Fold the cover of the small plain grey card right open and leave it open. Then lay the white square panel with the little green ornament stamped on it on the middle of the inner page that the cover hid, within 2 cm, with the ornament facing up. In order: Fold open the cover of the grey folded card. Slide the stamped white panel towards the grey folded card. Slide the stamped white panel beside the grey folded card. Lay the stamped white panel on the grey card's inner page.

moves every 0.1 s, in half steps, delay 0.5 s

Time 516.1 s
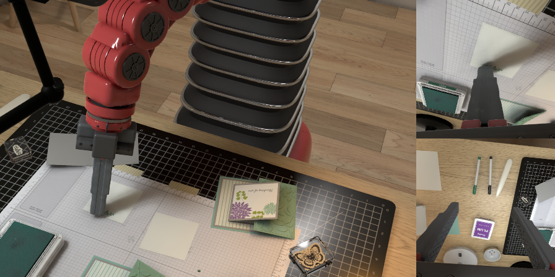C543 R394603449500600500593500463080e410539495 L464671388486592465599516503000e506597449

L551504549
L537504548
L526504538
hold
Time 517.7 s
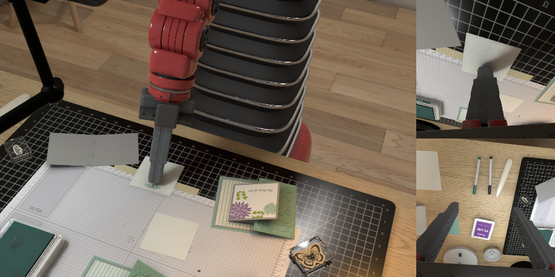C543 R394603449500600500593500463080e410539495 L484671405486592465599516502000e508611477

L507506512
L514504525
L526504553
L533504578
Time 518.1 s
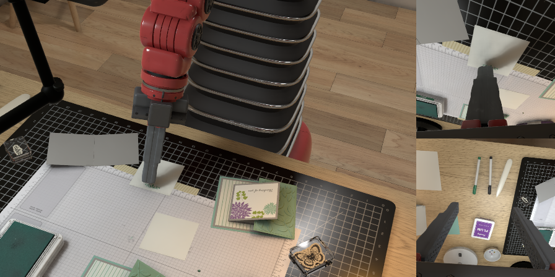C543 R394603449500600500593500463080e410539495 L481670403486592465599516503000e507610474

L534504593
L528504595e487506591
L521504590e488500585
L516504589
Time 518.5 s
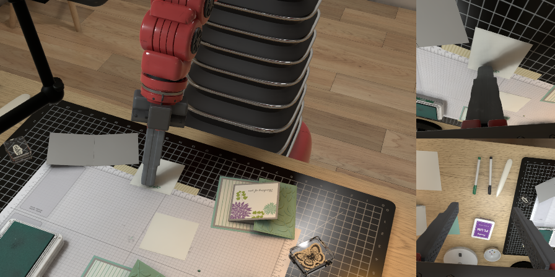C543 R394603449500600500593500463080e410539495 L481671404486592464599516502000e507611475

L512504584
L509504577
L504504558
L504504535
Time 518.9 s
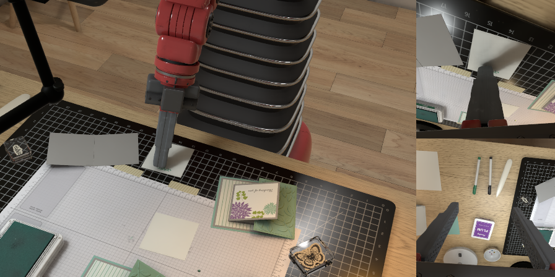C543 R394603449500600500593500463080e410539495 L485671415485592463599517502000e506613488

hold
hold
hold
hold
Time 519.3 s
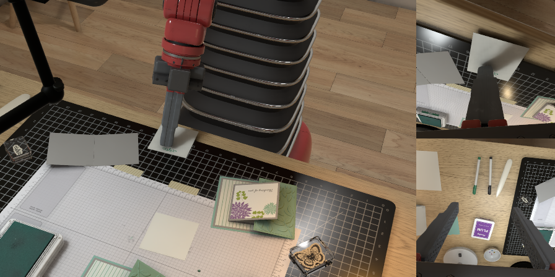C543 R394603449500600500593500463080e410539495 L487671427485592463599517502000e504613501

L500504503
L498502497
L494502489
L493502485
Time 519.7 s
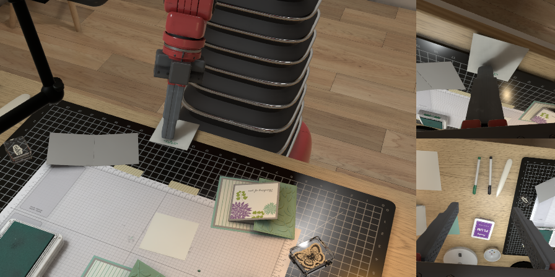C543 R394604448500600500593500463080e410539495 L487671430486592464599516502000e504613505

L495502484
hold
hold
L502502499
hold
